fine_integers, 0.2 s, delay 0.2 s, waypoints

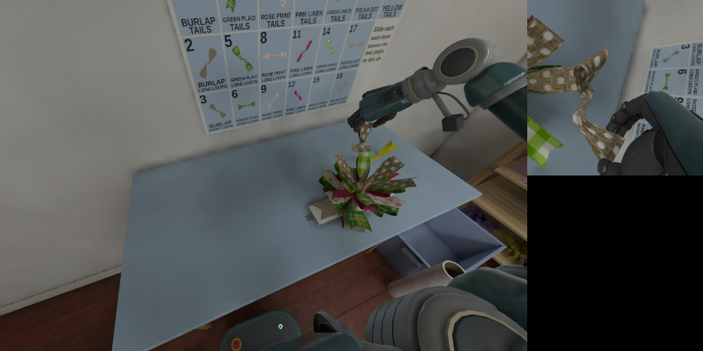R 476 -451 1105, 42 -36 -83, 37 91 -20, 32, tips 15 22 124, 23 68 125, 7 70 125, -10 42 56, -22 41 51. Base. Head -17 49. Camera 127 -29 1408, 63 -19 -75, -30 -96 0
47577,-45128,110549,4205,25740,-4042,3188,1497,2200,12411,2338,6822,12502,703,6953,12545,-1046,4210,5621,-2193,4141,5094,0,0,0,-3008,8495

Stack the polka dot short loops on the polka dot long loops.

42093,-46686,107653,2988,25876,-3622,1774,1718,4973,11518,2244,5650,12219,539,5504,12045,-978,4141,5707,-2117,4061,5140,0,-12,0,-3009,8500
